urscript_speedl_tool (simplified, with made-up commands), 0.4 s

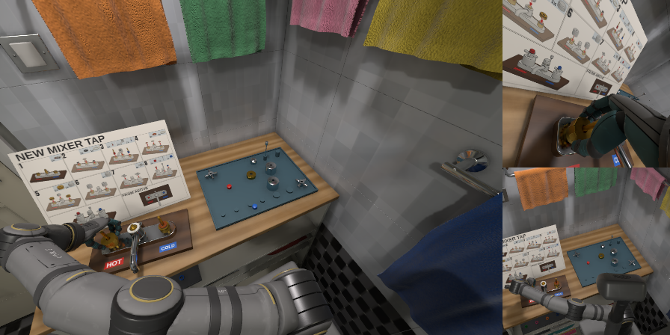R -415 554 276, -1 100 0, 33 0 94, 31, tips 9 17 104, 21 60 105, 6 62 106. Base. Camera 623, 0 69 72, 100 0 0

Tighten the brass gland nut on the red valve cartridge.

speedl(in_tool([0.002, 0.000, -0.005, 0.00, 0.00, 0.00]), a=5)
rq_move(195)
set_thumb([-0.027, -0.063, 0.018])
set_index([0.009, 0.034, 0.010])
set_middle([0.001, 0.038, 0.013])
set_base([0.000, 0.000, 0.000])
